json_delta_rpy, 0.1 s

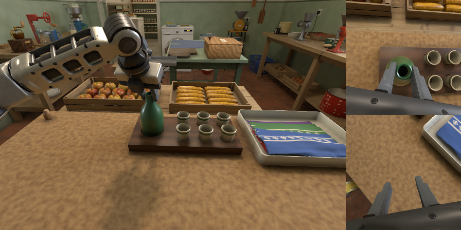R 376 -265 934, 12 40 -91, 95 -30 0, 46. L 548 210 938, 50 0 -87, 1 -100 0, 29. Base. Head 15 33. Camera 126 23 1166, 81 22 -54, 26 -97 0

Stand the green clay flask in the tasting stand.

{"left": {"position": {"x": 0.0, "y": 0.0, "z": -1.7}, "grip": 0.00}}
